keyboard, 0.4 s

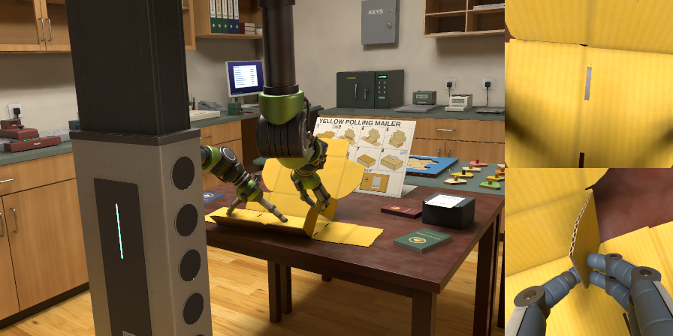R 189 447 1427, 37 89 26, 70 -9 -71, 0, tips 0 -8 145, 12 6 144, -12 6 146. L -5 500 1506, 19 91 37, 86 3 -51, 126, tips 0 103 126, 12 -103 128, -12 -102 129. Base. Camera 501, -1 21 98, 100 4 0

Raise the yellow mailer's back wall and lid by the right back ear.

R> a8 f12 w10 i3 e9 j1 L> thumb 0 -1 0
